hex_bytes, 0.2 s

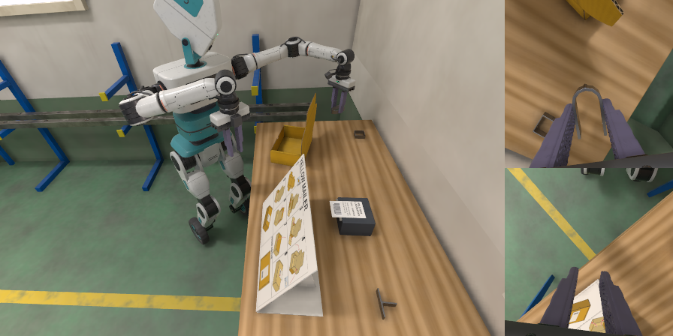R -103 570 764, 0 100 0, 79 0 61, 31. L 393 676 1217, 0 100 1, -54 0 84, 39. Base. Camera 820, -4 65 76, 100 7 0

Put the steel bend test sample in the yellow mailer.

800800800800800800C2D923A5880E8098006E9C5C800800800
